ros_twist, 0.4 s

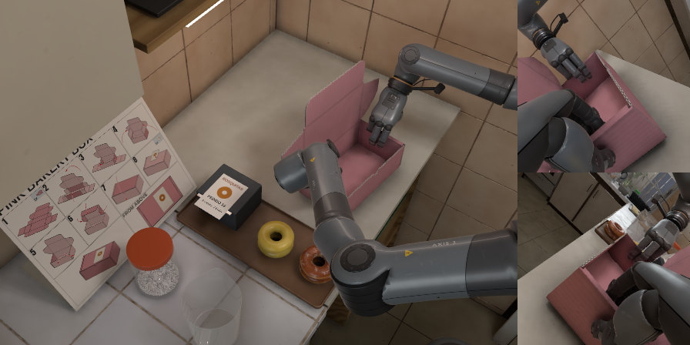R 603 -85 955, 5 10 -99, -28 96 8, 3, tips 19 38 121, 25 60 124, 6 57 122, -14 43 56. L 574 155 957, 8 -8 -99, -12 99 -9, 4, tips 16 -37 122, 24 -57 123, 6 -58 123, -14 -43 56. Base. Camera 87 783 1995, 48 -41 -78, -65 -76 1

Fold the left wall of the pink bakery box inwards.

right_twist: {linear: {x: -0.001, y: 0.000, z: -0.014}, angular: {x: 0.00, y: 0.00, z: 0.00}}
right_gripper: {position: 0.000}
right_thumb: {thumb_x: 0.000, thumb_y: 0.000, thumb_z: 0.000}
right_index: {index_x: 0.000, index_y: 0.000, index_z: 0.000}
right_middle: {middle_x: 0.000, middle_y: 0.000, middle_z: 0.000}
right_ring: {ring_x: 0.000, ring_y: 0.000, ring_z: 0.000}
left_twist: {linear: {x: 0.000, y: -0.001, z: -0.015}, angular: {x: 0.00, y: 0.00, z: 0.00}}
left_gripper: {position: 0.000}
left_thumb: {thumb_x: 0.000, thumb_y: 0.000, thumb_z: 0.000}
left_index: {index_x: 0.000, index_y: 0.000, index_z: 0.000}
left_middle: {middle_x: 0.000, middle_y: 0.000, middle_z: 0.000}
left_ring: {ring_x: 0.000, ring_y: 0.000, ring_z: 0.000}
cmd_vel: {linear: {x: 0.000, y: 0.000}, angular: {z: 0.000}}
